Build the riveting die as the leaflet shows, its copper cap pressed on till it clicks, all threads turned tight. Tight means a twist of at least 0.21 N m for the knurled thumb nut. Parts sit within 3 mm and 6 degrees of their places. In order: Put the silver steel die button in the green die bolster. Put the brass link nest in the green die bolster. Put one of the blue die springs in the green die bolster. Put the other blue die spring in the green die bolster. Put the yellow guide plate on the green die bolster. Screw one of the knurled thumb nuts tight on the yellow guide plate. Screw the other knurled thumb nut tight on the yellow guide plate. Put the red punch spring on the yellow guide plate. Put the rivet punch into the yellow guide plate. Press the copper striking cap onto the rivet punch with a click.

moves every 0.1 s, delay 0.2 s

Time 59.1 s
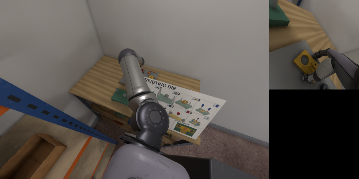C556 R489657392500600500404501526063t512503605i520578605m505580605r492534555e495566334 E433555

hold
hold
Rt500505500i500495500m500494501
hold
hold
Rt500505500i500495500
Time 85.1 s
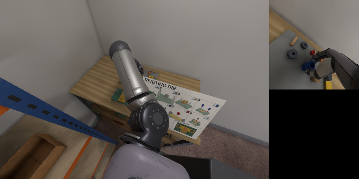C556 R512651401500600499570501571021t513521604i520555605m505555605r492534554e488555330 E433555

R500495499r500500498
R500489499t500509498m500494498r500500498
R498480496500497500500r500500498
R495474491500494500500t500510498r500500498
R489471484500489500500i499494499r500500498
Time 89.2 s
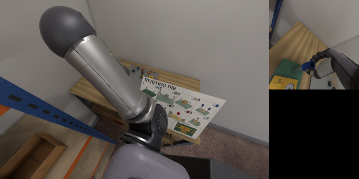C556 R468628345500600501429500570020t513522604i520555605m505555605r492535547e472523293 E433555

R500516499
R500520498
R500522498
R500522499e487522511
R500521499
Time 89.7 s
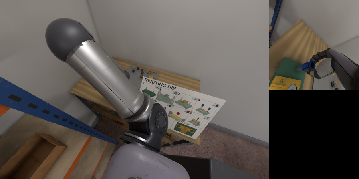C556 R468636345500600501429499570020t513522604i520555605m505555605r492535547e467530298 E433555

R500518499
R500516498
R500512499
R500508499
R500504499
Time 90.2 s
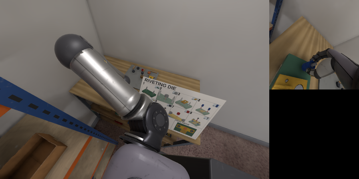C556 R468645345500600501429499570020t513522604i520555605m505555605r492535547e463537301 E433555

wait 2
Rt501510498i500496499m500495498r500501499
R500499499t500503500i500499500m500498500r500501500
Rt500499500i500501500m500501500r500499500
Rt500498500i500502500m500502500r500499501
Rt500497500i500503500m500503500
Rt500496500i500504500m500504500
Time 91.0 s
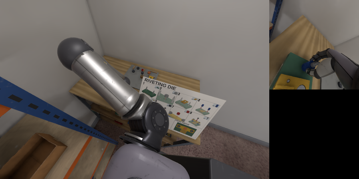C556 R468647345500600501429499570022t513521604i520556605m505556605r492536547e463539302 E433555

Rt500496500i500505500m500506500r500499503
Rr500499505
Rt500499500i500502500m500502500r500499505
R500496499t500492500i500509500m500508500r500500505
R500491499t500492500m500508500r500500503
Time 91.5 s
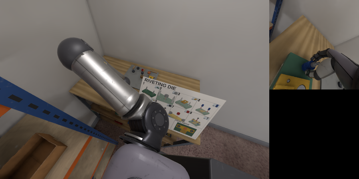C556 R468647345500600501429499570033t512516604i520561605m505562605r492534551e463539302 E433555

R502485502
R505479507500499500500i500503500
R512478519500497500500
R520481533500495500500
R528488544500494500500
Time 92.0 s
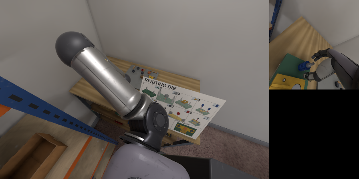C556 R469641347500600501428499570049t512509604i520570605m505570605r492534555e465536301 E433555

R533494549500493500500e528509535
R538498548500493500500
R543501544500492500500
R549502536500492500500
R554503529500492500500
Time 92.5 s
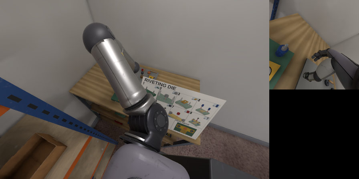C556 R483638367500600501422499562049t512508604i520570605m505570605r492534555e477535314 E433555

R558502519500492500500
R560503511500492499500
R561503501500492500500
R561505495500493500500
R559508490500493500500
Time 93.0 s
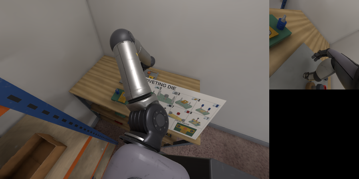C556 R507639377500600500414500552049t512508604i520570605m505570605r492534555e491544327 E433555

R555513488500494500500
R542517489500495500500
R528520492
R514518496
R505515498
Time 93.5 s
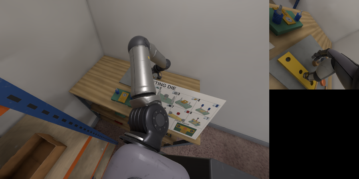C556 R532646374499600500410499543049t512508604i520570605m505570605r492534555e508554334 E433555

R501510499
R499507499
R499504499
hold
hold
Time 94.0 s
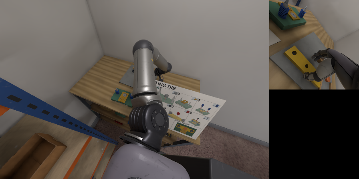C556 R533651373499600500410500543049t512508604i520570605m505570605r492534555e511557335 E433555

hold
hold
hold
R499499499
R498499499500499500500
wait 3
R500504500
R500509500500500499500
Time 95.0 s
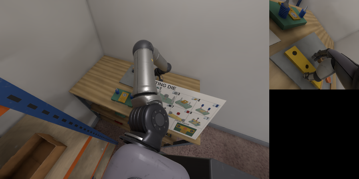C556 R533651373500600500409500542049t512508604i520570605m505570605r492534555e511557335 E433555

R500512499
R499513499
R500511499
R499508499
hold
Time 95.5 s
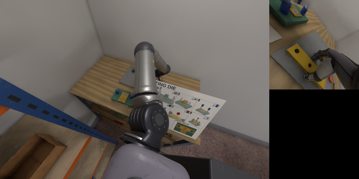C556 R533655373500600499409501542049t512508604i520570605m505570605r492534555e513559336 E433555

R499501499
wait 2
Rt500506500i500495500m500495500
hold
Rt500506500i500495500m500495500
Rt500504500i500495500m500495500
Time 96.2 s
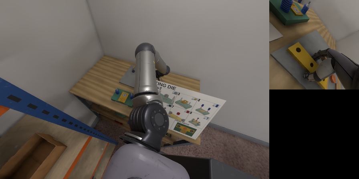C556 R533657373500600500409500542048t512509604i520569605m505570605r492534555e514560336 E433555

Rt500504500i500495500m500495500
Rt500499500i499500500m500499500
Rt501512498i499495499m500495498
Rt502524494i499490498m500490497r500500498
Rt503533490i499484497m499485495
Rt503531490r500500498
R499496499t503532489i499483496m499483494r500500498e502496499
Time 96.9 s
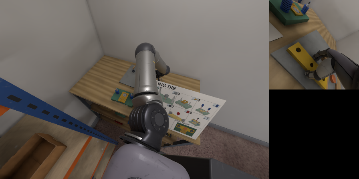C556 R533657373500600500409501542035t513516604i520564605m506564605r492534555e514560336 E433555

R499491499r500500498
R499482499r500500498
R498471498500499500500i498483496r500500498
R493462495500494500500
R486456490500488500500r500500498
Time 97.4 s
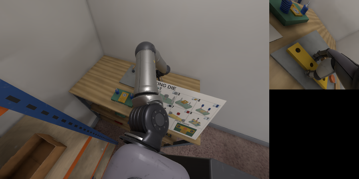C556 R533655373500600499409501542034t512516605i520563605m505563605r492534551e513559335 E433555

R480459486500482500500
R476466483500479500500
R475475482500478500500m500484495r500501498
R475481482500477500500
R475485482500477500500
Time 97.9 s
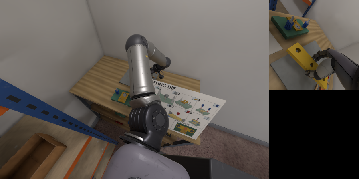C556 R527639369501600500403501524034t512516605i520563605m505563605r492534549e503550332 E433555

R474488482499477500500e484491492
R474489482500477500500r500501499
R474489482500477500500
R475489482500477500500
R475489482499477500500
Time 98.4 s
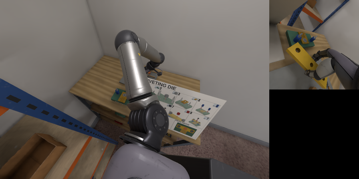C556 R516633362501600500401501489034t512516605i520563605m506563605r492535547e494545328 E433555

R475489482499477500500
R475489482500477500500
R475489482500477500500
R475489482500477500500
R475489482500478500500
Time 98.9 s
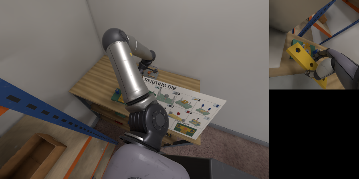C556 R504629354501600500413501451034t512516605i520563605m506563605r492536546e483541321 E433555

R475490482500478500500
R476491482500478500500
R476492482500477500500
R476494482500477500500e485495484
R476497482499477500500
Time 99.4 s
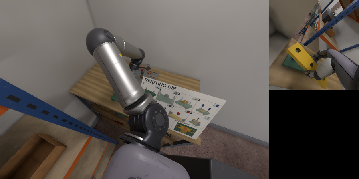C556 R494626347501600501432501426034t512516605i520563605m506563605r492536546e475539315 E433555

R478502484500480501500
R483509488500485500500
R489512491500490500500
R495513495
R499510498
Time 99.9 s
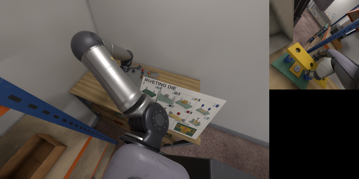C556 R484628340501600501459501409034t512516605i520563605m506563605r492536546e469539309 E433555

R500506498
R500502498
hold
hold
hold
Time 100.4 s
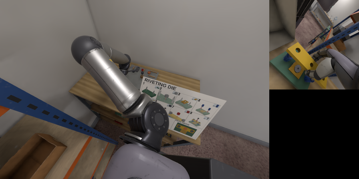C556 R482633339501600500464501407034t512516605i520563605m506563605r492536546e467542309 E433555

R501497499t505532488m498483494
hold
hold
R502497498
hold
Rt501532488m500484494
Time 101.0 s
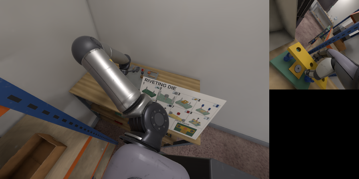C556 R482633339501600500463501407034t514517605i520563605m505563605r492536546e467542309 E433555

hold
hold
R500498498500498500500
R500498498500497501500
R501499499500496501500
